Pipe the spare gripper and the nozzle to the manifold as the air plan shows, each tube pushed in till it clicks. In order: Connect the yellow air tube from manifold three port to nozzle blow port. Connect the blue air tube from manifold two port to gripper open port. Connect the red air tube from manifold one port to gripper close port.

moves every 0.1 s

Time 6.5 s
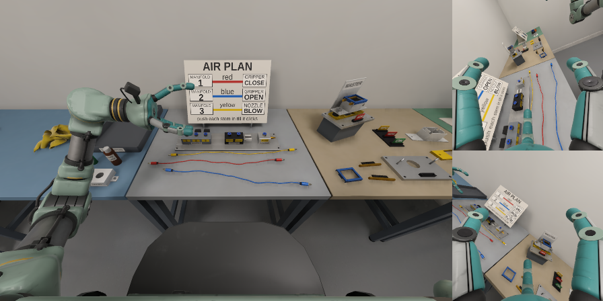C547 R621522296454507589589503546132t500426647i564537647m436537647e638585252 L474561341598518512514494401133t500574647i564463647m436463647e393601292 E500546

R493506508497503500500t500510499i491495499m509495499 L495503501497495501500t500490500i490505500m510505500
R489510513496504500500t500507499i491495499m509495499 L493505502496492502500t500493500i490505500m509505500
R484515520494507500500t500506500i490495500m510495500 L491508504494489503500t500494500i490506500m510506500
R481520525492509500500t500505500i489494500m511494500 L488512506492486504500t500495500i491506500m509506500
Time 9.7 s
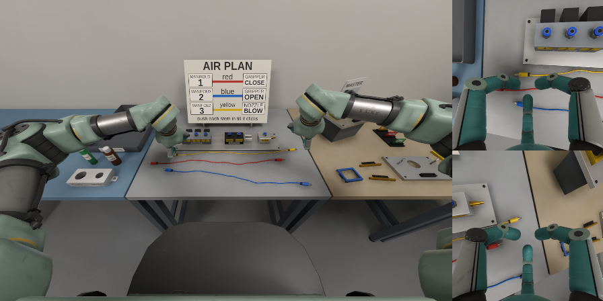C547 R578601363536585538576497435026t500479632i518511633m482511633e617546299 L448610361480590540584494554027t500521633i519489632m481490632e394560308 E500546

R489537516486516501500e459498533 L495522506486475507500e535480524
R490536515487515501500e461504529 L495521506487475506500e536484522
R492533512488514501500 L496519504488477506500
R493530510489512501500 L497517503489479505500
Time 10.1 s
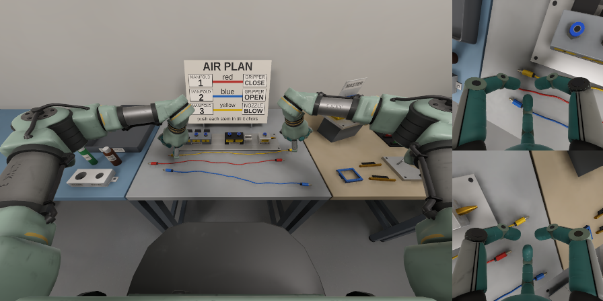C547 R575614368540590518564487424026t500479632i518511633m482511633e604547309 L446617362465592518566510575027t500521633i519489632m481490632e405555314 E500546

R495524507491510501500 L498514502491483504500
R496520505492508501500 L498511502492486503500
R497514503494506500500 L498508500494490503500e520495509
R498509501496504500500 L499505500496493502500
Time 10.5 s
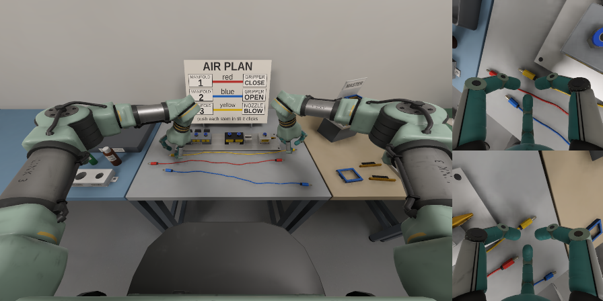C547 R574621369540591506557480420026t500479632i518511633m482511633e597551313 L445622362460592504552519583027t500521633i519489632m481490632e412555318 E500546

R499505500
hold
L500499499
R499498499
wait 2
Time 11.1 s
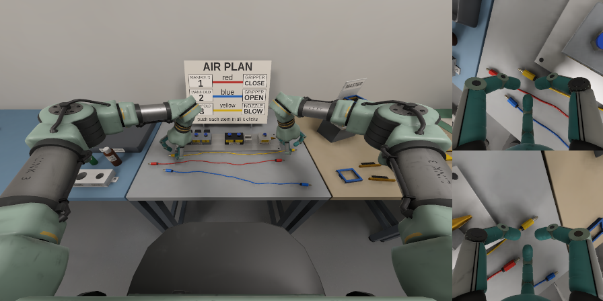C547 R574622370540591505556480420026t500479632i518511633m482511633e595552314 L445623363459591502551520584027t500521633i519489632m481490632e414554318 E500546

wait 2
R500498498 L500498498
R500497498
hold
L499498498
hold
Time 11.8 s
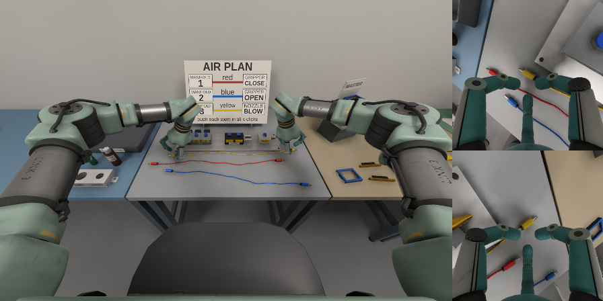C547 R574622369540591505556480420026t500479632i518511633m482511633e595552314 L445622362459591502551520584027t500521633i519489632m481490632e414554318 E500546

hold
hold
R500499499500501499500 L498500500502499500500
L496501501503497500500
R501500499500501497500 L493505503506495499500
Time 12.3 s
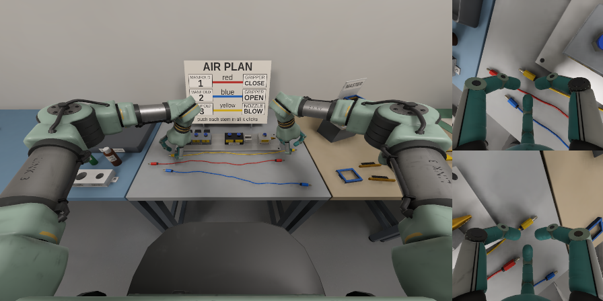C547 R574622369541591505555479419026t500479632i518511633m482511633e595552314 L445622363459591503550520584027t500521633i519489632m481490632e413554318 E500546

R502501500501501496500 L491508504508494499500
R503502501501501494500 L491512504509494499500e493508497
R504503501501501492500 L492513503509494499500e495507498
R504505501501502491500 L495512501
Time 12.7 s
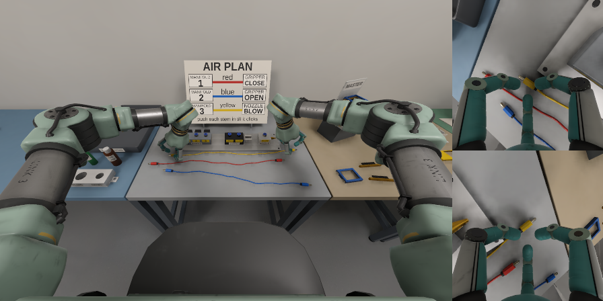C547 R575623370545589505553477419026t500479632i518511633m482511633e593552315 L442625364460591508545512589027t500521633i519489632m481490632e411556317 E500546

R504506501501502490500 L497510499
R503507501501502490500 L499506495
R503508500501502491500 L500502490
R502508500501502493500e484505507 L500501485
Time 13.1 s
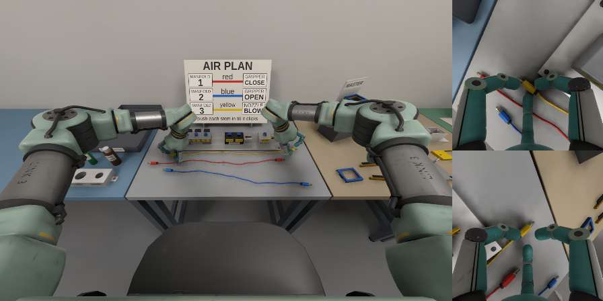C547 R577625371556583504548472417026t500479632i518511633m482511633e588553317 L441628364460591511542508590026t500521632i519489632m482490632e410557317 E500546

R502508499e488504505 L501500483499499501500
R501507499e491504504 L502500486496499506500m499499501
R501507499e495504502 L504500490493499512500
R501505499e496504502 L506501494490499517500m498498502
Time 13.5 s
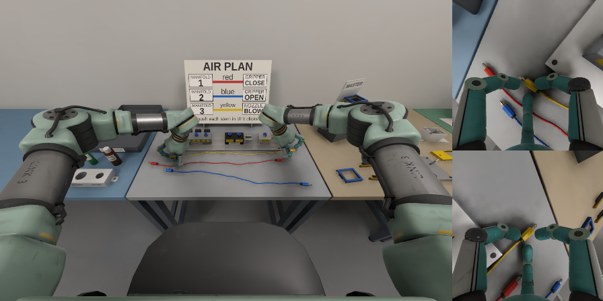C547 R578627371559581504546471416026t500479632i518511633m482511633e586554318 L442629360458590508541511590026t500521633i519489632m483490632e412556317 E500546

R501503499e496505501 L506502497489499518500
L505501498491499514500
Lm495499502
Rt500499501
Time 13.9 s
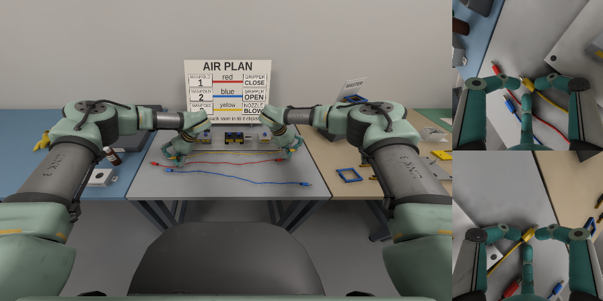C547 R577628371558581504546471416026t500480632i518511633m482511633e586554318 L442628359442581498537528589026t500521632i519489632m484489632e423554322 E500546

Lm495500502
hold
Rt500498501
Lm496501501
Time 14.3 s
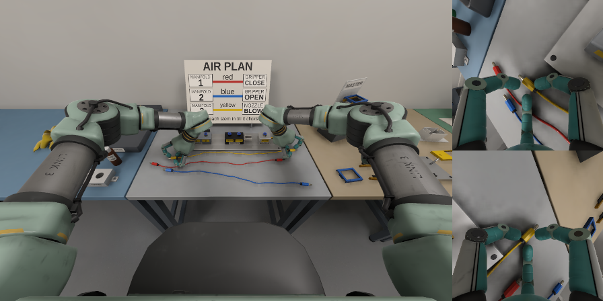C547 R577628371558581504546471416026t500479632i518511633m482511633e586554318 L443628359441581498536529589026t500521632i519489632m482488633e424554322 E500546

Lm495501501
Rt500504501i496497500m504497500 L501501499t500495500i496502500m503504500
R500501499500499500500t500505500 L502501501500499501500
R500501499500498500500i495497500m504497500 L503501502500498501500i496502500m504503500
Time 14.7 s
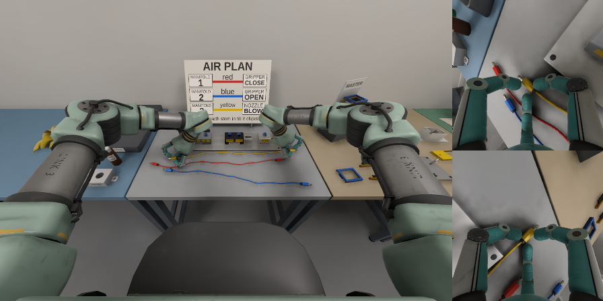C547 R577628371558581505547471416020t500482633i516509633m484509633e586554318 L443628359441581497536529589021t500518632i516490633m484490633e425554322 E500546

R499501498t500504500i495498500m505497500 Lt500496500i496503500m504504500
R499501498t500504500i495498500m504497500 L502501501t500497501i496503500m504503500
Ri495497500m504497500 L502501500500499500500t500497501i496503500m504503500
Ri498498500m504497500 Lt500501500i496502500m500501500
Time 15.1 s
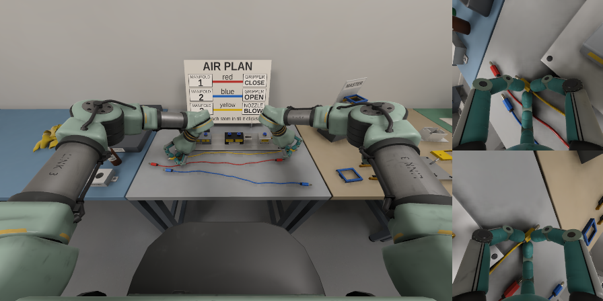C547 R577629371558581506548472417012t500486633i512507633m489507633e586554318 L444629360441581496534529589011t500513633i512493633m489492633e426555322 E500546

Rt500501499i497498498m502498498 Li498501500
R500501499t500503497i495498496m504497496 Lt500498498i497501498m503503497
R500501499 Lt500496498i496502497m505504496
R499499499i497498498 L500499499
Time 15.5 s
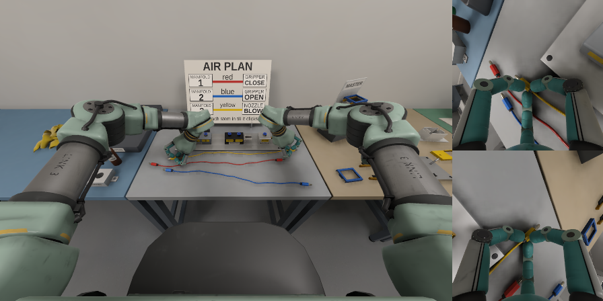C547 R577629371558581506548471417010t500486632i510506631m489507633e586554318 L444629360441581496534529589011t500513632i511494632m489492633e426555322 E500546

R500497498i499499500 L500496499
R499492499 L500491500
R499486499t500501499i501500502m502497498 L500484500501499498500t500498499m504503498
R498478499502503503500 L502475501503497494500i500500501m502503498
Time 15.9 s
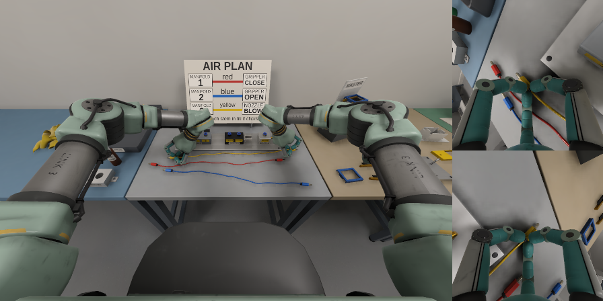C547 R577627371558581505548471417008t500487632i509505631m490507632e586553318 L444627360441581496534529589008t500513632i509495630m490493632e426553322 E500546

R497472499504507508500i499500499 L504468502506493489500
R494466500507512514500 L508462504510489484500
R491462502510515519500 L513458508512486479500
R487460504512517523500 L519456512514484476500
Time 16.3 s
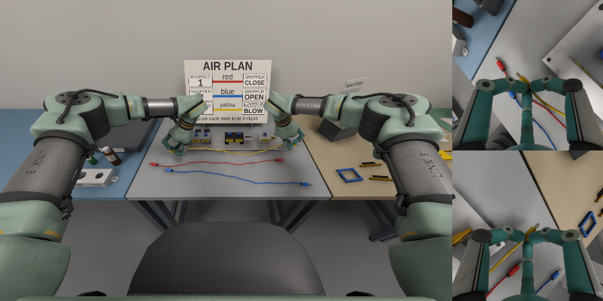C547 R575618371548587505542482411008t500486632i509506631m490506632e591548316 L447616361455589498528516595008t500513632i509495631m490493633e419548320 E500546

R483460505513519525500 L524457516515483474500
R479461507513520526500 L527461518516482473500
R476464508513521526500 L530465520516482473500i499500499m502502498
R474468508513521526500 L531470522516482473500
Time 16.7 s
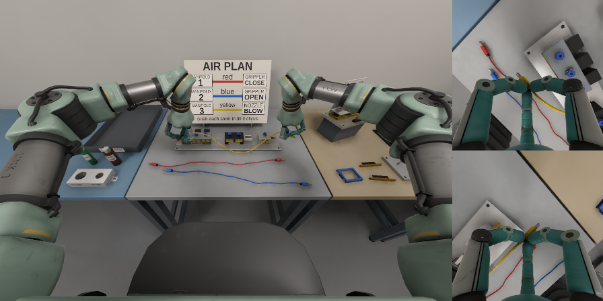C547 R568606374523597511523506403008t500486632i509505630m490506632e598546312 L456604368483598509510493599008t500513632i509495631m490493633e412548317 E500546

R473473509513521526500 L532475523516482473500e494526499
R473477510513521526500 L532482523516482473500
R473482510513521526500 L531488523516482472500i499501500m503503498
R473487510514521526500 L529494522516483473500i499501499
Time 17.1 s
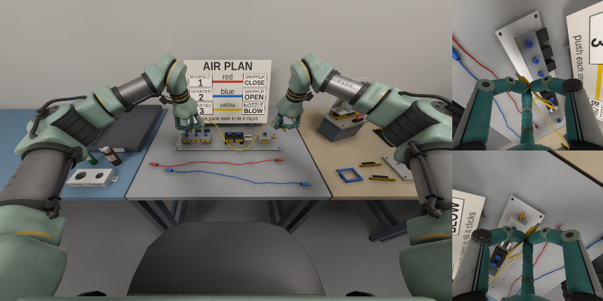C547 R558598378499597523495523403008t500486632i509505630m490506632e603550310 L468597376509596525485476596007t500513632i508495630m490493632e410556317 E500546

R475493511514520527500 L525499521516483473500t500497498
R478498511514520526500 L520504519515484475500
R481502510513520526500 L515508515513485477500m503503497
R485505509512518523500 L510510512511488481500t500498499i500500501
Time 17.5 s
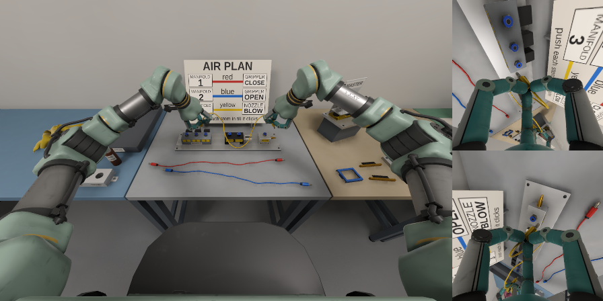C547 R551597382481590538468531410008t500486632i509505630m490506632e607561307 L475597383527587542463469587007t500513632i508495630m490493633e408571314 E500546

R489508508511516521500e505544489 L506510508507492487500
R492509507509512516500e502537491 L503508506505496493500i501500501m502503498
R496510505505508510500 L501506503502498497500
R498508504503504505500 L501504502
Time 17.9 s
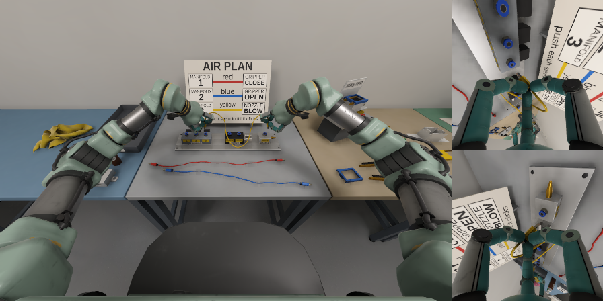C547 R547600386469579553445531422008t500486632i509505630m490506632e609573303 L478601387535578552450469581007t500513632i508496630m490493633e408579312 E500546

R499505502 L500501500
R499503501
Ri500499500m501498499
hold
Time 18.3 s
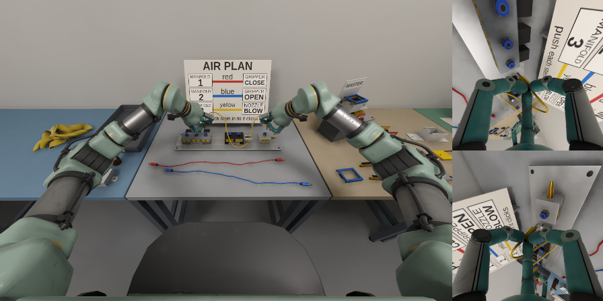C547 R546601387469578555444531423008t500486632i509505630m490506632e609575303 L478601387535578552450469581007t500513632i509496631m490493633e408579312 E500546

hold
hold
R499502498503500503500 L499502499503500497500
R500506498507500506500 L499506498505500495500
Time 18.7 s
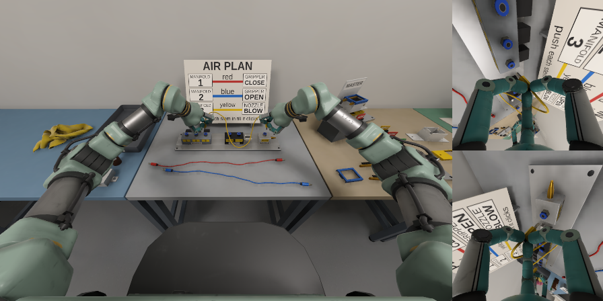C547 R546601387468577555444531423008t500486632i509505630m490506632e609575302 L478601387535578552450469581007t500513632i509496631m490493633e408580312 E500546

R501509497510500509500 L498509497507500492500
R502509497511500510500 L498509497508500492500
R502509496511500510500 L497509497508500491500
R502509496511500510500 L497508497508500492500
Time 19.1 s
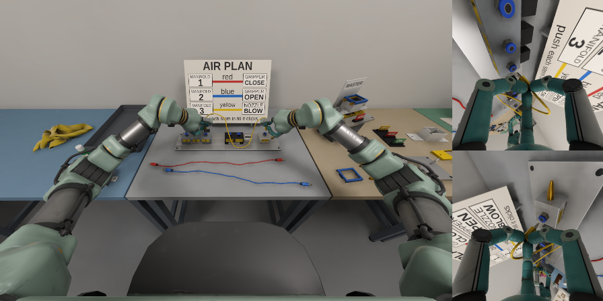C547 R547605386461567563440534427008t500486632i509505630m490506632e613584296 L477605387542570558447467578007t500513632i509496631m490493633e405588307 E500546

R501508497508500507500 L497508497505500494500
R500507498 L498506498
R500506499 L499506498
R500505499 L500505499
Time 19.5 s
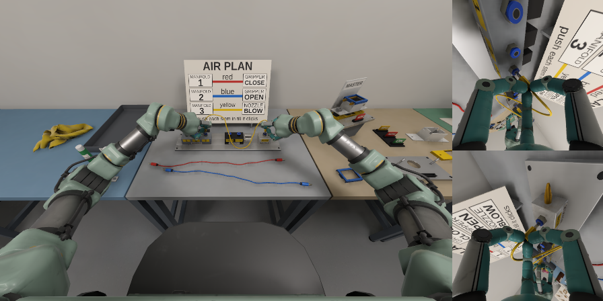C547 R547608386457560567438535429008t500486632i509505630m490506632e614590292 L477607386545565561445466577007t500513632i509496631m490493633e403593304 E500546

R500505499 L500505499
R500504499 L500504499
R499505498 L500505499
R499505499 L500505499
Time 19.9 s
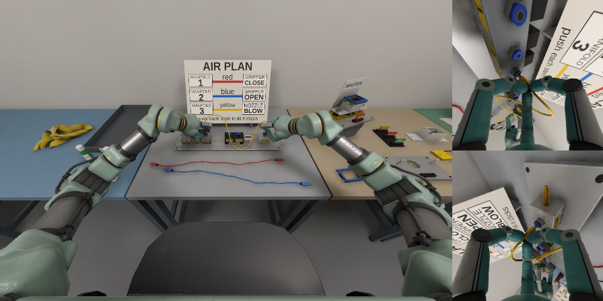C547 R547609386457560568438535430009t500485632i509505630m489506632e614591292 L477609387545564561445466576008t500513632i509496631m490493633e403594304 E500546

L500505499500500500500
hold
R500503499t500503499i499500500m503498498 Lt500497498i499500499
Rm504498498 Lm504502497
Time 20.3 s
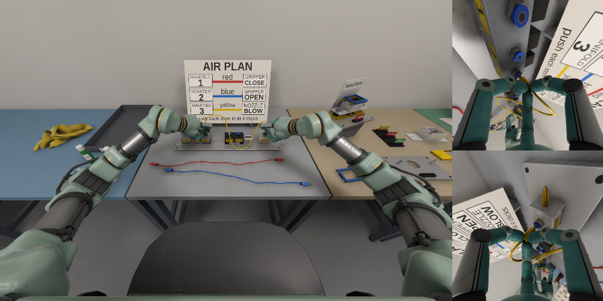C547 R547609387457560568438535430009t500485632i508505630m488506633e614591292 L477609387545564562445466576008t500513632i508495630m489493633e403595303 E500546

Ri498499500
Rt500504498
R499502499495500497500t500506497i496498498m507496496 L500501499496500503500t500495497i497502498m506504496
R499501499488500492500t500508495i494496496m510495494 L500500499488500508500t500493496i495503497m509506494
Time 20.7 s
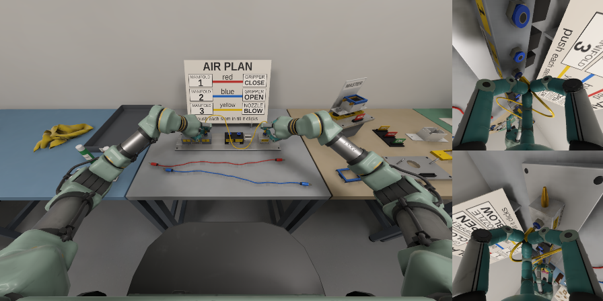C547 R547610386458562566439535429008t500486633i507504630m488506633e614591292 L477610387545566561445466577007t500513632i507496629m489493632e404595304 E500546

R499500500481500488500m510495493 L500499500481500513500i495503497
R499498500477500485500t500507496i498498499m509495494 L500499500477500517500
R499499500475500484500t500506496i501500501m508495494 L501499499476500518500i498501499
R499499499474500484500 L500500499475500518500i498501499m509507493
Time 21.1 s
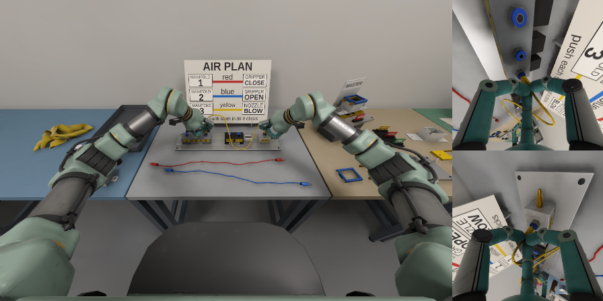C547 R547610386469582549444525421007t500486633i506502629m488506633e609579302 L477610387531585542451477584004t500512632i504498628m490493632e409581313 E500546

R500501498478500486500t500507495i499500500m509494493 L500501499479500515500
R500504498t500508495i495498497m511494493 L500504499
R500507498 L499508498494500505500m509506494
R500511498m510494494 L499511497
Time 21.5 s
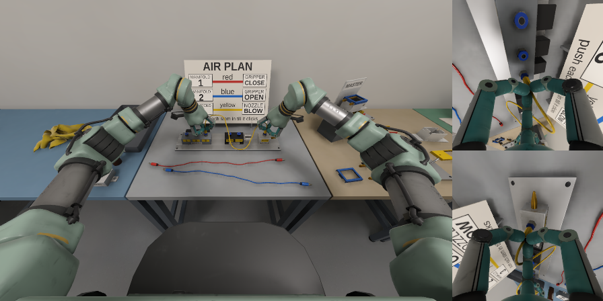C547 R547610386477591536446519418007t500486633i507503630m489507632e602570309 L477610386522593530453484587004t500512632i505497628m489493632e417571318 E500546

R500513499t500506497i497499499m507495496 L499513498
R500515499 L500515499
R500515499t500507496i496499498m509495496 L500516500
hold
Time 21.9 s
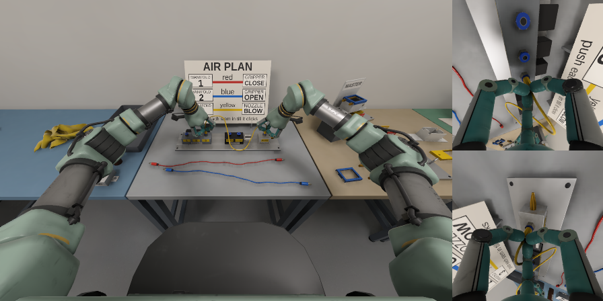C547 R547611387477590536446519418007t500486633i507502629m489506631e602571310 L477611387522593530453483587005t500513631i505497628m489493632e417572319 E500546

R500511499
hold
Rt500508495i494498497m510494495
hold
R500510499 L499510498t500495498i498501499m507505496
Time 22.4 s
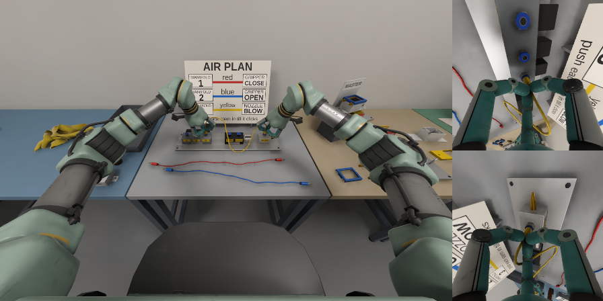C547 R547611387477590536446519418007t500485633i507502629m489506631e602571310 L477611387522593530453483587005t500513631i505497628m489493632e418572319 E500546

R500505499t500505496i499501499m506497497 L499505498t500498499i499500500m503502499
R500500499t500498499i506505502m498501500 L499500498t500501500i501500500m499500500
R500498499t500494500i511508503m493504501 L499498499t500502500i502499500m498499500
R501497499t500493501i512508503m492505502 L499497499t500504500i504498500m497498500
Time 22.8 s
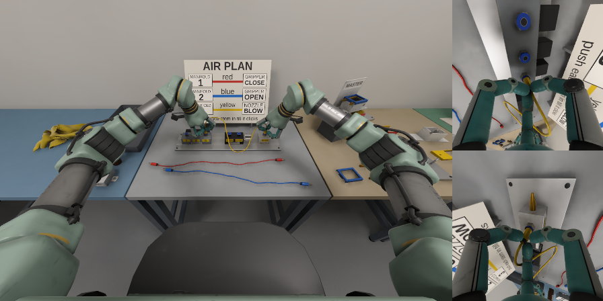C547 R547612386478591535446518418012t500484632i511506631m488507630e602571309 L477611386521593529453484587006t500513631i505497628m489493631e417571318 E500546

R501494498t500494501i508505502m492505503 L499495498t500505501i504497501m496497501
R501491496500500500500t500498500m497502501 L499492496500500500500t500506501i509494503m493496501
R501487494 L498487495i509494504m495498501
R502484492 L496484493i508495504
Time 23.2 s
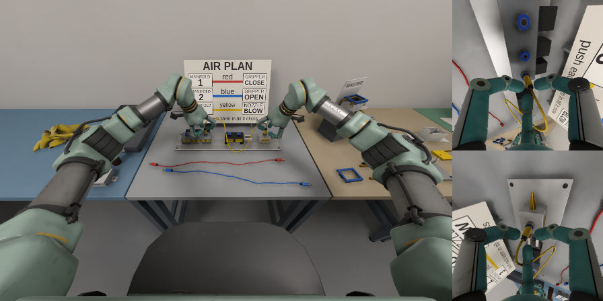C547 R548609384478591535446518418027t500478633i518511632m481511633e602570308 L476609385521593529453484587022t500520632i514492631m482489632e417570318 E500546

R504480488499498497500 L494480491499503502500i505497502
R507477483497495494500 L491478486498507505500
R510476474494489489500 L486475480497514509500
R513476466491483484500 L482476473495520513500t500501500
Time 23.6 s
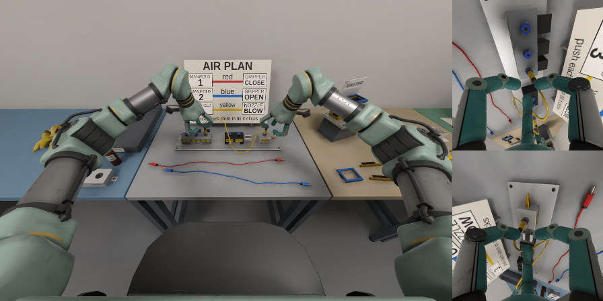C547 R550602379482594530453519414027t500479633i518511633m481511633e605564308 L473602381518595525462483591026t500521632i518490632m482489632e414564318 E500546

R516480455488479480500 L477480466494525516500
R518485447487477477500 L474485460493528518500
R521492441486476476500 L470493456492529519500
R522499437486475475500 L469499453492529520500
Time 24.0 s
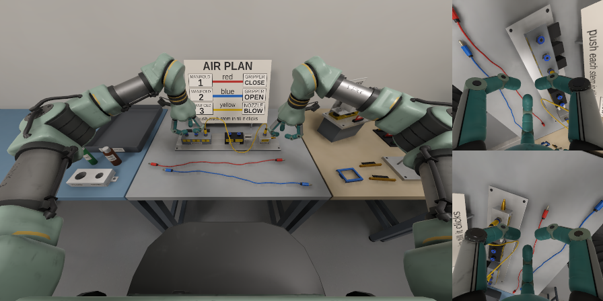C547 R556598364498599516477515404027t500479633i519511633m481511633e608551306 L465598370506599516491485598026t500522632i518489632m482490632e408553316 E500546

R522506435486475475500 L468507452492529520500
R522513435486475475500 L468513452492529520500
R520520438486476476500 L470520454492529520500
R519525442486476476500 L472525457492529520500e490496494
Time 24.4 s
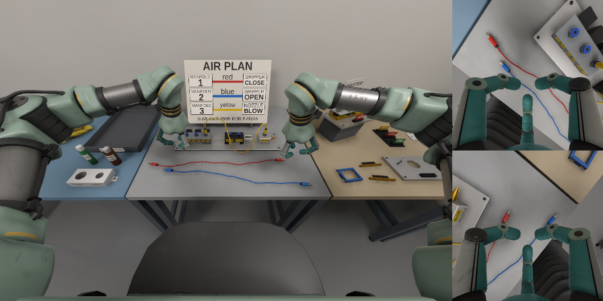C547 R565603341526596503511500401027t500479633i519511633m481511633e610543304 L453603353485599508530497595026t500522632i518489632m482490632e402547313 E500546

R516529449486477476500 L476530462492528519500
R514531457487478477500 L480533468493527518500
R510531467488480480500 L485533476494524516500
R507529476490483483500 L490530483495521514500
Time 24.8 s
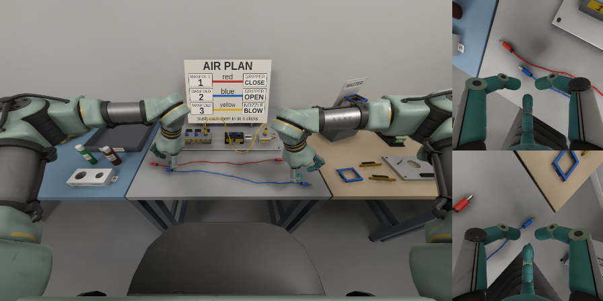C547 R570613327549587499533481408027t500479633i519511633m481511633e606542307 L446613343468594508556512582026t500522632i518489632m482490632e400547312 E500546

R504525485492487487500 L494526489496516511500
R502521491494490491500 L497521493497511508500
R500515495497494495500 L499515496498506504500
R500510497 L500510497499503502500
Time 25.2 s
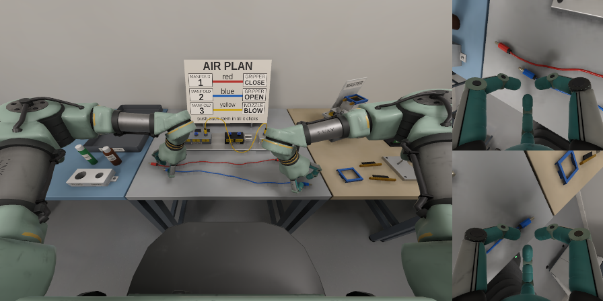C547 R571620324558581500540471413027t500479633i519511633m481511633e600544311 L445620341461591509564520574026t500522632i518489632m482490632e403549313 E500546

R499505498500499499500
hold
R500500499
hold
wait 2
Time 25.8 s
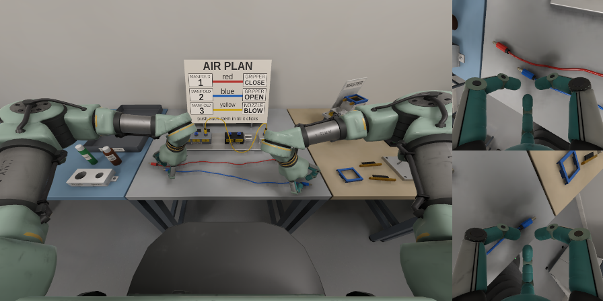C547 R571621324559581500540471413027t500479633i519511633m481511633e599545312 L445621341460591510565521573026t500522632i518489632m482490632e404550314 E500546

R501499499500501500500 L497500500501499499500
R502499499 L495502501503498499500
R504501500500502500500 L491505503506495498500
R506502501500503500500 L490508504508494497500
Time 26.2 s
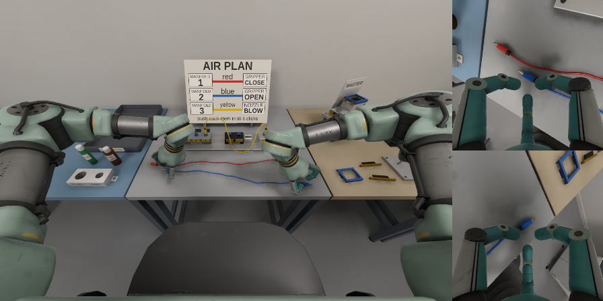C547 R572621325559581499539471413027t500479633i519511633m481511633e600545311 L443622342461591512563517576026t500522632i518489632m482490632e402551313 E500546

R508504502500505500500 L489512504509493497500
R509505502500506500500 L492513502508493497500
R509507502500507500500 L495513501506495498500e494507497
R508508502500507500500 L497510499e499504499
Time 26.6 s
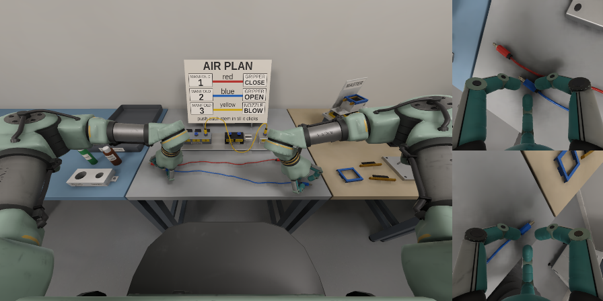C547 R574623325559581495534470411027t500479633i519511633m481511633e602547310 L441626343463592516558509581026t500522632i518489632m482490632e398555311 E500546

R507509502500506500500 L498506494e498500499
R505509501 L499502489500500501500
R503509500501502500500 L500500487498500507500
R502508500 L502499489495499513500
